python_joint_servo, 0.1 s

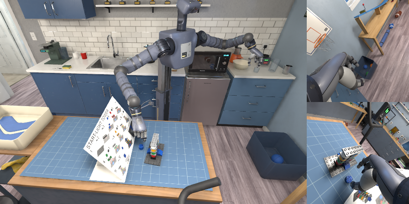R joints -45 56 36 96 59 -44 9, 352 -619 114, -1 0 -100, 94 -35 -1, 32, tips 15 14 125, 15 78 125, 6 44 74, -10 40 66, -22 39 60. L joints 34 70 -17 118 56 -88 44, 501 400 347, 0 0 -100, -97 -25 0, 27, tips 15 -18 124, 15 -75 126, 6 -43 74, -10 -40 66, -21 -39 60. Torso joints 904. Base. Camera 887 -978 819, -63 52 -57, 64 77 -1
right.servo_j([-0.781, 0.985, 0.636, 1.680, 1.037, -0.767, 0.161])
right.gripper.move(0.032)
right.move_thumb(0.015, 0.014, 0.125)
right.move_index(0.015, 0.078, 0.125)
right.move_middle(0.006, 0.044, 0.074)
right.move_ring(-0.010, 0.040, 0.066)
right.move_little(-0.022, 0.039, 0.060)
left.servo_j([0.588, 1.226, -0.289, 2.055, 0.974, -1.536, 0.770])
left.gripper.move(0.027)
left.move_thumb(0.015, -0.018, 0.124)
left.move_index(0.015, -0.075, 0.126)
left.move_middle(0.006, -0.043, 0.074)
left.move_ring(-0.010, -0.040, 0.066)
left.move_little(-0.021, -0.039, 0.060)
torso.move(0.904)
base.move(0.000, 0.000, 0.000)

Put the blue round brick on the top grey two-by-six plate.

right.servo_j([-0.642, 0.873, 0.547, 1.694, 0.678, -0.875, 0.557])
right.gripper.move(0.027)
right.move_thumb(0.015, 0.018, 0.124)
right.move_index(0.016, 0.072, 0.125)
right.move_middle(0.006, 0.044, 0.073)
right.move_ring(-0.010, 0.040, 0.065)
right.move_little(-0.021, 0.039, 0.059)
left.servo_j([0.592, 1.225, -0.289, 2.054, 0.975, -1.539, 0.769])
left.move_thumb(0.015, -0.017, 0.124)
left.move_index(0.015, -0.076, 0.126)
left.move_little(-0.021, -0.040, 0.060)
torso.move(0.903)
